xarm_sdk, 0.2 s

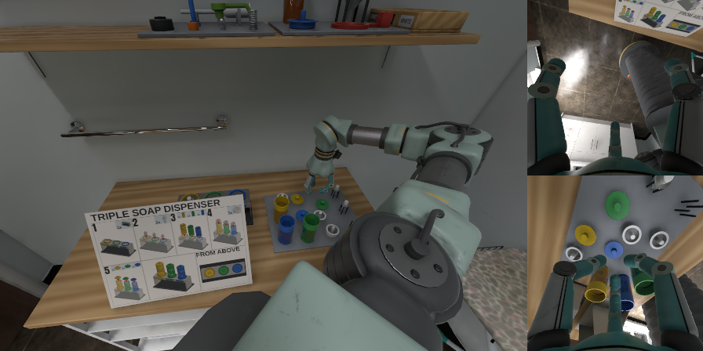R 276 -597 160, 1 0 -100, -74 68 0, 30, tips 0 -23 147, 20 12 147, -20 12 147. L 429 141 483, 0 0 -100, 0 -100 0, 142, tips 0 82 147, 71 -41 147, -71 -41 147. Base. Head -50 41. Camera 79 -67 693, 48 -57 -66, -76 -65 0
right.set_servo_cartesian([276.2, -597.1, 160.1, -179.9, 0.4, -132.5])
right.set_gripper_position(182)
right.move_thumb(0.0, -23.2, 146.7)
right.move_index(20.2, 11.5, 146.8)
right.move_middle(-19.9, 11.7, 147.0)
left.set_servo_cartesian([429.4, 141.0, 482.9, -180.0, 0.1, 0.0])
left.set_gripper_position(850)
left.move_thumb(0.0, 82.0, 146.6)
left.move_index(71.1, -41.0, 146.5)
left.move_middle(-71.1, -41.0, 146.5)
base.move(0.0, 0.0, 0.0)
head.move(-49.7, 41.3)

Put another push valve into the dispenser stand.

right.set_servo_cartesian([227.3, -641.5, 152.4, -179.9, 0.2, -132.5])
right.set_gripper_position(183)
right.move_thumb(0.0, -23.3, 146.7)
right.move_index(20.4, 11.5, 146.8)
right.move_middle(-20.0, 11.9, 147.0)
left.set_servo_cartesian([429.7, 141.1, 482.8, -180.0, 0.1, 0.0])
base.move(-0.1, -0.1, 0.0)
head.move(-49.6, 41.3)
